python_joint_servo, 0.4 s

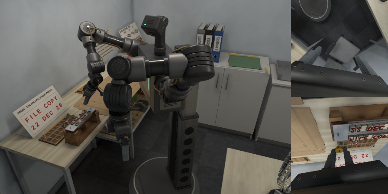R joints 117 11 -130 129 -67 -16 -132, 483 -196 159, 39 -20 -90, 45 89 0, 24. L joints -1 133 7 111 -77 41 118, 354 525 396, 0 0 -100, 0 100 0, 110. Torso joints 717. Base. Camera 423 1150 976, -21 -83 -52, -97 25 -2
right.servo_j([2.038, 0.184, -2.263, 2.243, -1.166, -0.275, -2.301])
right.gripper.move(0.024)
left.servo_j([-0.009, 2.313, 0.117, 1.931, -1.349, 0.721, 2.063])
left.gripper.move(0.110)
torso.move(0.717)
base.move(0.000, 0.000, 0.000)

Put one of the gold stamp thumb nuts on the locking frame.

right.servo_j([1.957, 0.289, -2.221, 2.365, -1.117, -0.498, -2.716])
right.gripper.move(0.012)
left.servo_j([-0.009, 2.311, 0.114, 1.927, -1.349, 0.720, 2.058])
